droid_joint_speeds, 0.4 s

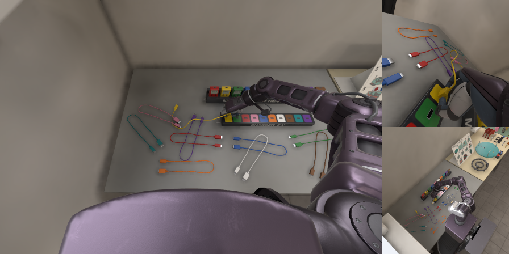R joints 65 47 -97 74 126 -51 -91, 470 -174 837, 2 5 -100, -8 100 5, 12, tips 15 22 90, 14 57 92, 6 37 62, -8 34 56, -18 33 49. Torso joints 730. Base. Head 0 63. Camera 114 -3 1431, 45 0 -89, 0 -100 0

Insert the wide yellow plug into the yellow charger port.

[0.05, 0.04, -0.01, 0.05, 0.00, -0.01, 0.15, 0.85, 0.000, 0.000, 0.000, 0.000, 0.000, 0.000, 0.000, 0.000, 0.000, 0.000, 0.000, 0.000, 0.002, 0.000, 0.003, 0.000, 0.000, 0.000, 0.000, 0.00, 0.00]
